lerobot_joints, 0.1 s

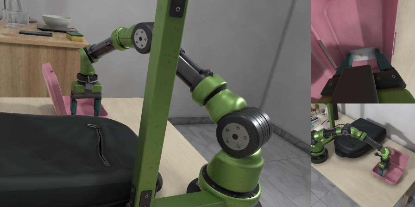R joints -27 60 -7 57 -15 75 -6, 522 230 19, 0 0 -100, 10 -99 0, 71. Camera -362 371 423, 85 -39 -35, -37 -92 15
{"j1.pos": -27.1, "j2.pos": 59.6, "j3.pos": -6.9, "j4.pos": 56.9, "j5.pos": -14.7, "j6.pos": 75.4, "j7.pos": -6.1, "grip.pos": 76}

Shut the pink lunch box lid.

{"j1.pos": -27.1, "j2.pos": 59.6, "j3.pos": -6.9, "j4.pos": 56.9, "j5.pos": -14.7, "j6.pos": 75.4, "j7.pos": -6.1, "grip.pos": 83}
